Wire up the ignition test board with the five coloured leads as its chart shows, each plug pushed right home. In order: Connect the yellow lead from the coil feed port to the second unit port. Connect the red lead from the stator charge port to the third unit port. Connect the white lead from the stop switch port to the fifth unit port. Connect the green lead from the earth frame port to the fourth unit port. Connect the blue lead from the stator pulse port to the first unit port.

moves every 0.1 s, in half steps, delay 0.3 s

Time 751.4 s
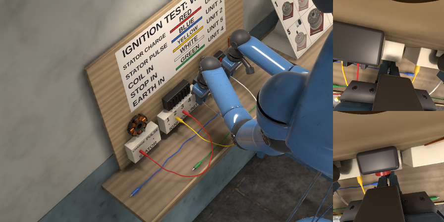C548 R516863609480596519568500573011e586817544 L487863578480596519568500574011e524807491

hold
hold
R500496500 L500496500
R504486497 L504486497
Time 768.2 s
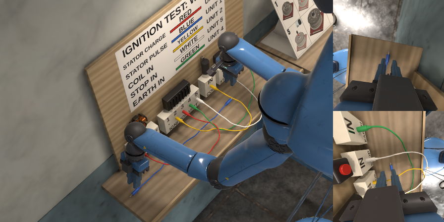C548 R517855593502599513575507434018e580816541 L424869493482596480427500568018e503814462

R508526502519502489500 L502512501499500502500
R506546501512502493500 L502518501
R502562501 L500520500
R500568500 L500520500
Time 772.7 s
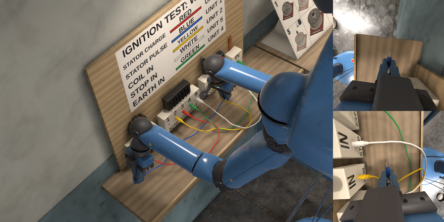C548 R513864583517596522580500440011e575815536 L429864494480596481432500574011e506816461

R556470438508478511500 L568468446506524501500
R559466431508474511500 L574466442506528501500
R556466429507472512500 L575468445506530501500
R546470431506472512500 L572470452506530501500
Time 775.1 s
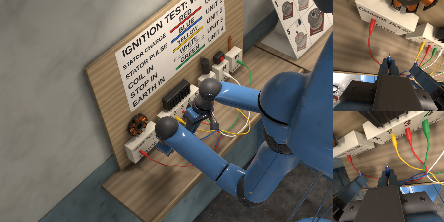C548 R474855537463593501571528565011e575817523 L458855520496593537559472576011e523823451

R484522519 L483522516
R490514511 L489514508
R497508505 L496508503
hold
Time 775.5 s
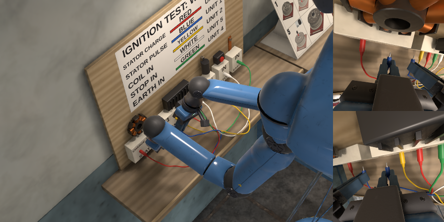C548 R465861543461592498565529570011e567812527 L450861528500592540565470570011e515820457

hold
hold
hold
R496502503 L496500505
R491502509 L490500511497500501500
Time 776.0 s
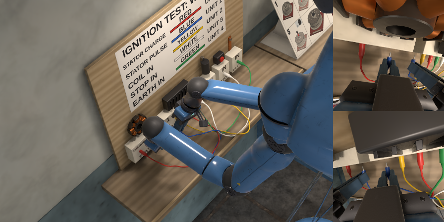C548 R464862544460592498565529570011e565811528 L450862529499592540565470570011e514819458

R484500515 L486500515
R482500518 L480500519
R480500519 L478500518
R476500522500502500500 L476498522
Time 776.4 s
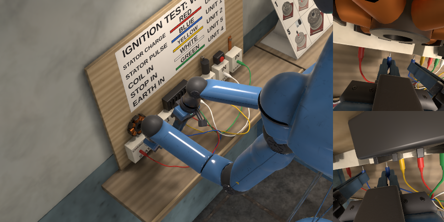C548 R463863546460592498565529570011e564810528 L448862531499592539565471570011e512819459

R474500523 L475498524
R473500525 L472500527
R475500524 L476500522
hold
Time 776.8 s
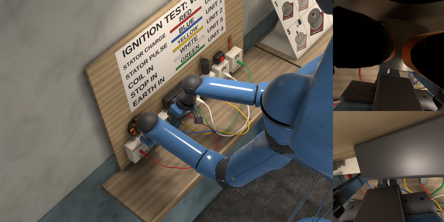C548 R460863548462592498565529570011e560807530 L445863533500593538565471570011e508816463

hold
R489500508 L491500509
R501500498 L503500499
R504500495 L504500497
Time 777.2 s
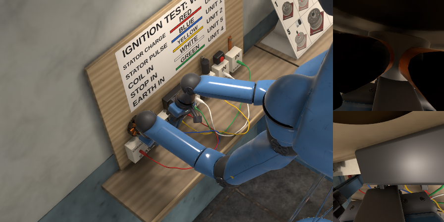C548 R460863548463593496565529570011e557804531 L445862533501593537565471570011e506814464

L503500499
L502500501
hold
R503500499500500500514 L502500501501500498514
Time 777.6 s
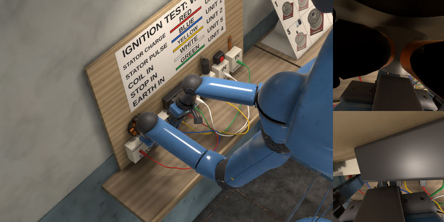C548 R460863548461592498565529570011e561808530 L445863534499592538565471570011e509817462

R503500499500500500507 L503500499501500498507
hold
hold
hold
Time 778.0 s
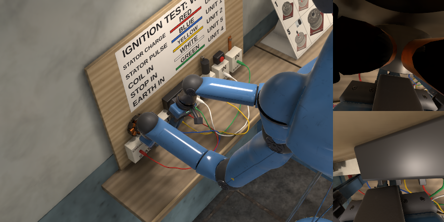C548 R460863548460592498565530570011e561808530 L445863534499592539565471570011e509817462

hold
R502498501 L500498500
R507488499 L502488496
R513476500500500500540 L503476488499500502540
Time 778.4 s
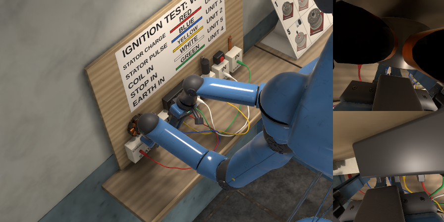C548 R460863548460592498565529570018e561808530 L446863533499592539565471570018e509817462

R530464503503500499540 L509462480501500503540
R545454508504500500540 L516454475500500504540
R563456521510500502540 L525456476502498510540
R577464534516502503540 L532464484502498514540
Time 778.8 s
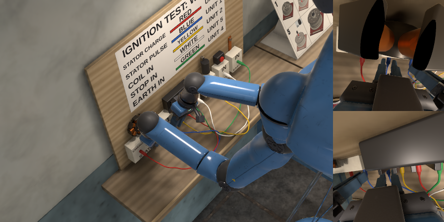C548 R463859548460592499565529570018e563809530 L446859532499592539565471570018e510817461

R587472546518504504540 L537472491502498519540
R590476552518502504540 L538476494501498521540
R592478553521502503500 L538478494501498521536
R592478553521504503500 L537478491503498521500
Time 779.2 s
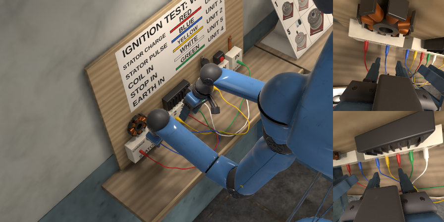C548 R477850554459591507565524572061e574816528 L452850527490591540567476571052e516820457

R590478552521504503500 L537478491504498520500
R590476552522502504500 L537476491502498519500
R592476553522502504500 L537476491501498521500
R590478552521504503500 L538476494503498521500
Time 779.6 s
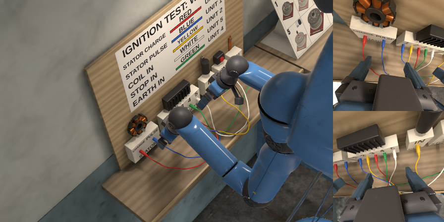C548 R498845565456587522566515573093e591823526 L460845525474587542568486572094e527824451

R588478548521504503500 L537476493504498520500
R581480545518502504500 L532480493503498517500
R560484533514502502500 L525486494503498512500
R536490522511502501500 L515490496501498507500
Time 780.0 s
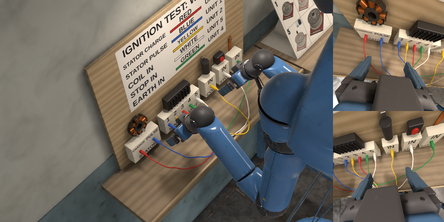C548 R518840576454581536567506574093e607826521 L469840524460581543569495573094e536826443

R515496511 L505496498500500504500
hold
L499500502
R500500500
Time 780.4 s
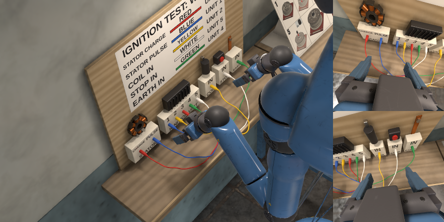C548 R530837582453576544568500573093e616826516 L474836522453577543568500574094e541826437

hold
hold
hold
hold
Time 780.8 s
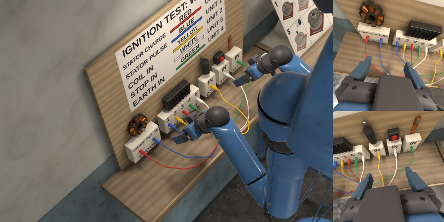C548 R529837583453577544568500573093e616826515 L473837522453577544568500573094e542826437

hold
L500500500
hold
hold
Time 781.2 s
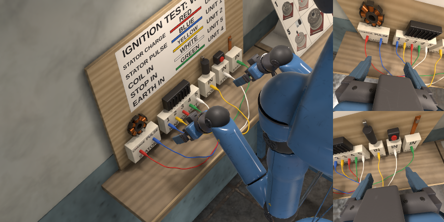C548 R530837583453577544568500573093e616826515 L473836522453577544568500573094e542826437

hold
hold
hold
hold
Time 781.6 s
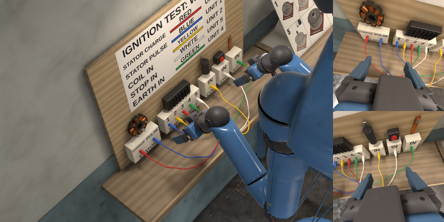C548 R530837583453577544568500573093e616826515 L473836522453577544568500573094e542826437

done
